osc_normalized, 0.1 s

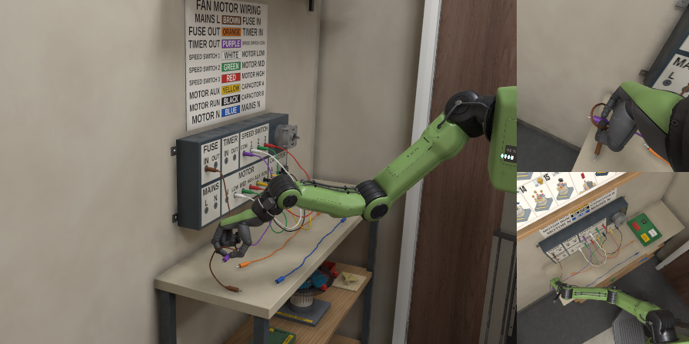R 651 -446 95, 34 10 -94, 46 -88 7, 1, tips 17 34 107, 19 55 109, 6 45 63, -11 43 56. Base. Camera 1355 576 647, -60 -76 -25, -79 61 2

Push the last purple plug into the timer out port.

[-0.003, -0.001, -0.032, 0.000, 0.000, 0.000, 0.99, 0.000, 0.000, 0.000, 0.000, 0.000, 0.000, 0.000, 0.000, 0.000, 0.000, 0.000, 0.000, 0.000, 0.000, 0.000]
